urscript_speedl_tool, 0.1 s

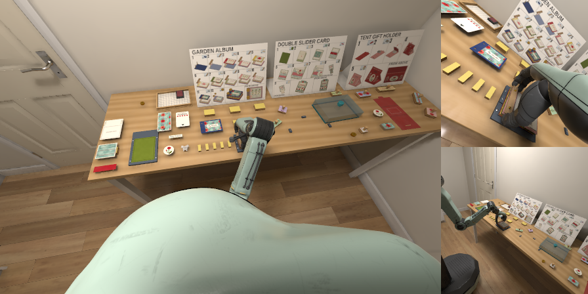R 101 673 480, 0 100 2, -16 -2 99, 77, tips 19 7 149, 31 106 150, 8 102 150, -13 52 67. Base. Head -19 58. Camera 720, 0 84 54, 100 0 0

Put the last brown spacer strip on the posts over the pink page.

speedl(in_tool([0.000, 0.000, 0.000, 0.00, 0.00, 0.00]), a=5)
rq_move(80)
set_thumb([-0.002, -0.012, -0.001])
set_index([0.001, 0.009, 0.000])
set_middle([0.000, 0.000, 0.000])
set_ring([0.000, 0.000, 0.000])
set_base([0.000, 0.000, 0.00])
set_head([0.00, 0.00])
